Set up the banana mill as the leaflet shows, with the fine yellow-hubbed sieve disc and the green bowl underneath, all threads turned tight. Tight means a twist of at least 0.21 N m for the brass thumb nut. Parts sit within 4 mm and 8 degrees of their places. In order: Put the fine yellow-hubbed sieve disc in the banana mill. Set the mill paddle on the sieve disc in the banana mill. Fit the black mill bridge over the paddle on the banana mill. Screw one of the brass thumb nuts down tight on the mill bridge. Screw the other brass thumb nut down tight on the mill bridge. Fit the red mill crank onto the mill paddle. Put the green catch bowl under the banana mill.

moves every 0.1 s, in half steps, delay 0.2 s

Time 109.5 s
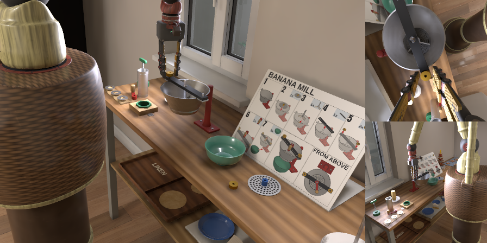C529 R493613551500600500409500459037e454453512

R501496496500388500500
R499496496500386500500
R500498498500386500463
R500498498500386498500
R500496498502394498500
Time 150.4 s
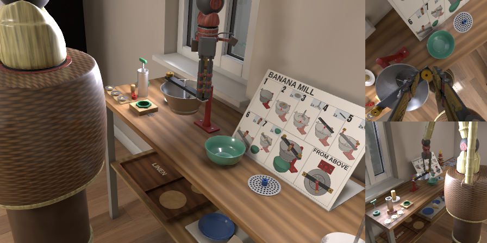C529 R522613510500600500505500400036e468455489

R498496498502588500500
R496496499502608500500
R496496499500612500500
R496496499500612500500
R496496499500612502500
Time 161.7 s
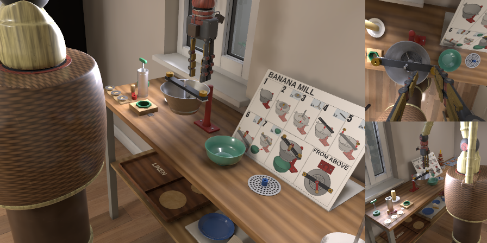C529 R516601518500600500576500435044e459447491

R436498595500440502500
R435500593502440502500
R435504593502438502500
R437506592502438502500
R439510592502440502500
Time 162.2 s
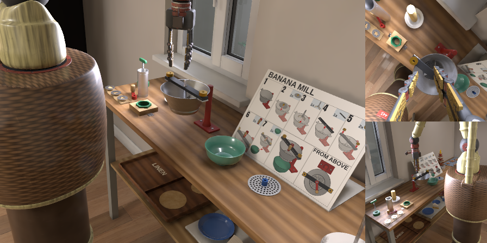C529 R499601544500600499599500484044e451447503

R439514592502440502497
R439520592502440502500
R441522590502438500500
R441524590502438500500
R441528590502440502500
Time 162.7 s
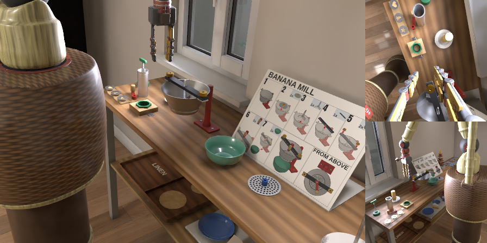C529 R483605569500600499592500539044e445451517

R442532587502440502500
R444536587502440502500
R444536587502440500500
R442538587502440500500
R442538585502440502500
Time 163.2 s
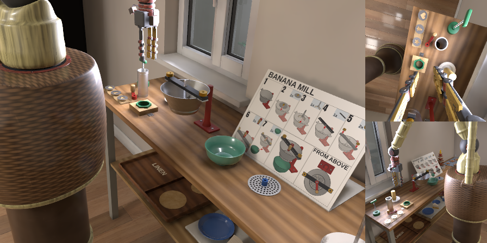C529 R467613593500600499557501582041e439461533

R444538585502440502500
R450538577502446502500
R456540566502454500500
R475540538502472500500
R490536512
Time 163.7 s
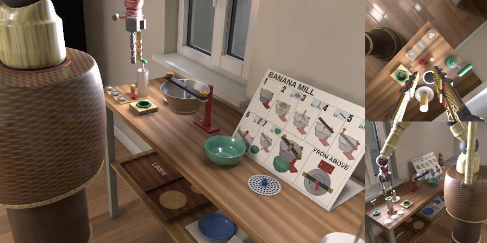C529 R452624615500600499507501600041e432474549

R502520498502498502500
R502504498
Re506504511
R499498496
hold
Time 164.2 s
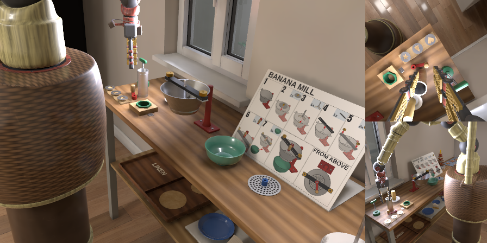C529 R449631621500600499494501600041e431481554

R502498498
R502510500
R504526499
R504536497
R502536498502502500500
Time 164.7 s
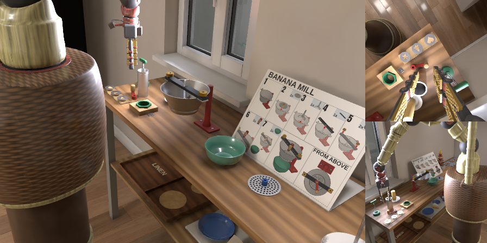C529 R449633621500600500494500600041e431482555

R500536498
R499536496
R499536496
R499536496
R500536498
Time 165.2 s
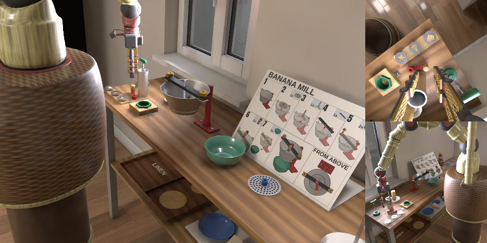C529 R449643621500600500495500600041e432490558

R500536498
R500536498
R499536496
R500532498
R499526496
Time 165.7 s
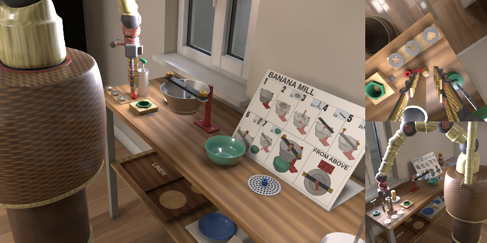C529 R449654621500600500495500600041e433498561

R501514496
hold
hold
hold
hold
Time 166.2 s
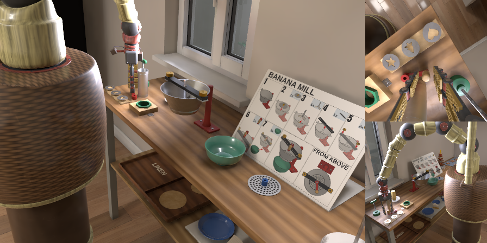C529 R449661621500600500495500600041e434503563

hold
hold
R501494496
hold
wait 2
R500496498500500500460
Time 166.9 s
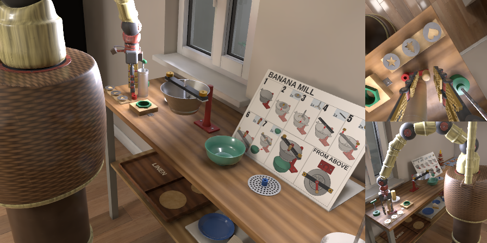C529 R450660621500600500495500600041e434503563

hold
hold
hold
hold
hold
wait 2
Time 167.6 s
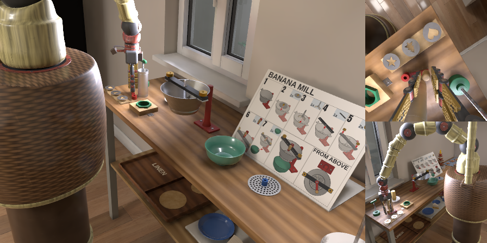C529 R449660621500600500495500600028e434503563

hold
hold
R499494496
R499476496
R500450498
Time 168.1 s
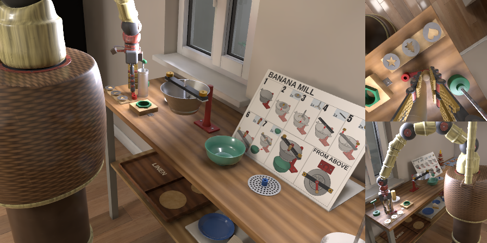C529 R449660621500600500495500600020e434503563

R500422498
R499404496
R499392496
R501388496
R503388493498496500500
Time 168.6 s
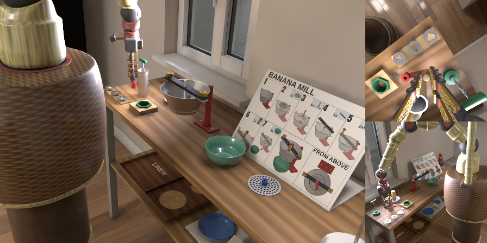C529 R449643621500600501495499600020e433491559

R505390487498492500500
R512396469498482500500
R520404449498470500500
R528422429498456500500
R535442413498446500500
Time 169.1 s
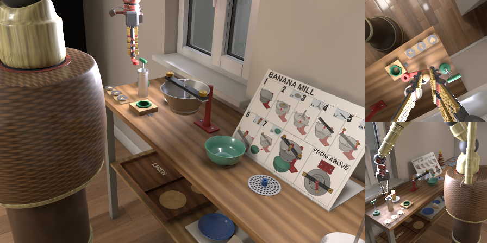C529 R451616617500600501485499599020e431470548

R541464402498440500500
R545478399498436498500
R544486397498436498500
R544488397498436498500
R544488395498434498500
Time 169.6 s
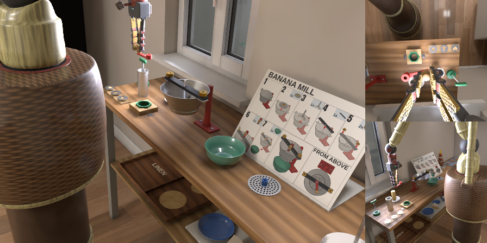C529 R462604594500600501438499578020e434455531

R544486395498434498500
R542488398498436498500
R542488398498436498500
R544486397498434498500
R544486397498434498500
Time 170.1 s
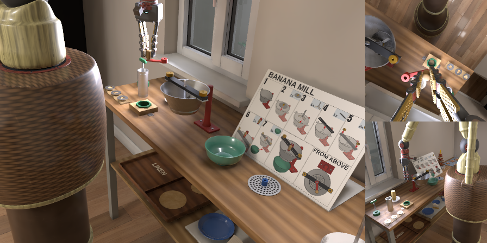C529 R473602567499600501405499530020e439448516

R544488397498436498500
R544488395498436498500
R544486397498434498500
R544486397498434498500
R544486397498436498500
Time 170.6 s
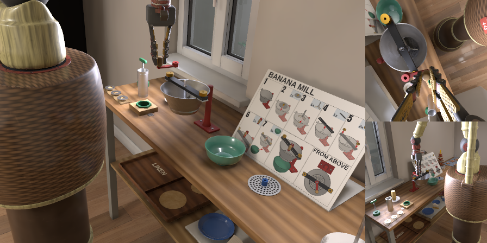C529 R485599541499600501404499471020e442443501

R545488399498436498500
R541496408498442498500
R533506422498452498500
R519522453498470498500
R507530482
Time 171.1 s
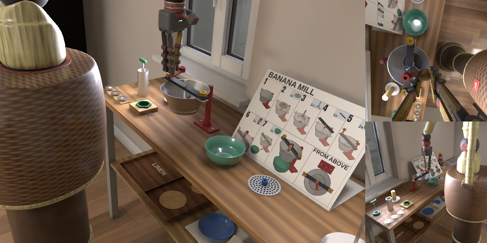C529 R496597516499600501435500424020e445440488

R500522498
hold
hold
hold
hold
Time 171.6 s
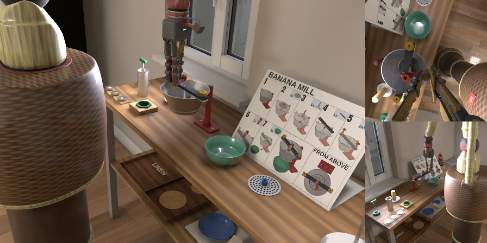C529 R498602512499600500442499419020e450443487

hold
R500498500
hold
hold
hold
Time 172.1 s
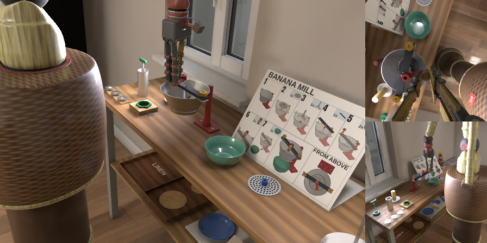C529 R498602512499600500441499419020e450443487

R504500509
R510502520
R511502522
R507500517502500500500
R502500510
R498502502
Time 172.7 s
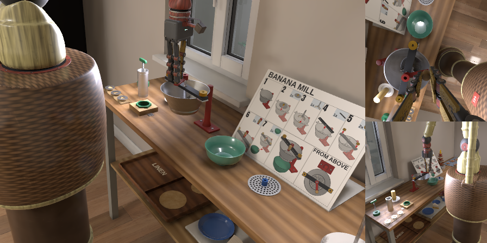C529 R500603515499600499441499419020e452444490

R498502498
R500504498
R500510498
R500514498
R500508498
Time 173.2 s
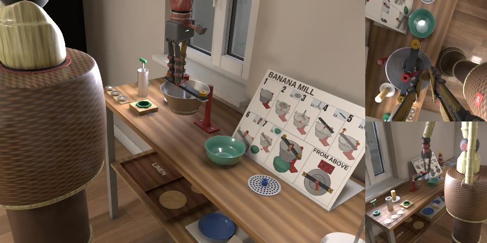C529 R501604517499600500441500419020e453445490

hold
hold
hold
R498498498
hold
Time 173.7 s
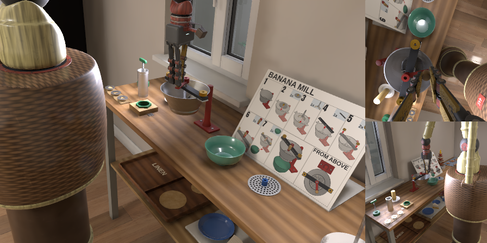C529 R501606517499600500441500419020e454446491

R498498500
hold
hold
hold
R498506498
